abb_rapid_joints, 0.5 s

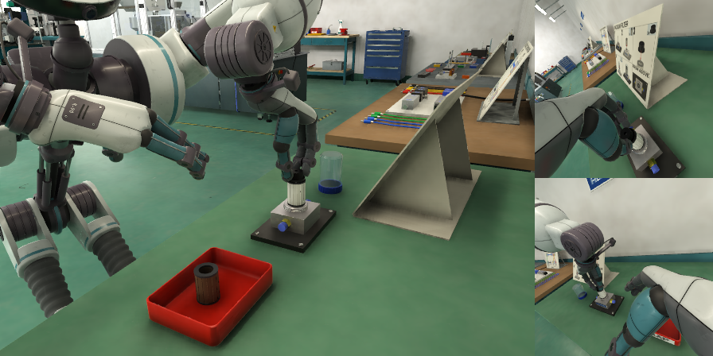R joints 149 70 -99 139 105 -36 59, 504 -42 202, -31 65 -69, 90 43 0, 119, tips 22 -14 152, 30 130 154, 6 130 154. L joints -8 143 52 127 108 -101 167, 563 215 125, 0 -1 -100, 7 -100 1, 20, tips 21 -38 153, 34 -80 155, 9 -77 155. Torso joints 278. Camera 1020 -345 393, -64 68 -37, 73 68 -2
T_ROB_R: MoveAbsJ [148.9,69.9,-99.3,139.2,104.7,-35.6,59.0], vmax, fine, tool0;
T_ROB_R: g_MoveTo 119.0;
T_ROB_R: Set_thumb [21.7,-13.5,151.9];
T_ROB_R: Set_index [29.8,129.7,153.5];
T_ROB_R: Set_middle [5.7,130.1,154.4];
T_ROB_L: MoveAbsJ [-7.7,143.0,51.9,127.1,107.9,-101.1,167.2], vmax, fine, tool0;
T_ROB_L: g_MoveTo 20.1;
T_ROB_L: Set_thumb [21.5,-38.1,153.4];
T_ROB_L: Set_index [33.9,-79.8,154.7];
T_ROB_L: Set_middle [9.4,-77.3,155.0];
Set_torso [278.2];

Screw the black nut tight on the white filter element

T_ROB_R: MoveAbsJ [149.0,69.8,-99.2,139.1,104.8,-35.7,59.0], vmax, fine, tool0;
T_ROB_R: Set_thumb [21.9,-13.0,151.9];
T_ROB_R: Set_index [29.7,129.7,153.6];
T_ROB_R: Set_middle [5.8,129.5,154.4];
T_ROB_L: MoveAbsJ [-7.4,140.9,53.1,130.4,101.5,-100.2,158.2], vmax, fine, tool0;
T_ROB_L: g_MoveTo 2.7;
T_ROB_L: Set_thumb [22.5,-47.9,150.7];
T_ROB_L: Set_index [32.7,-72.8,153.6];
T_ROB_L: Set_middle [8.5,-72.6,153.0];
Set_torso [277.1];
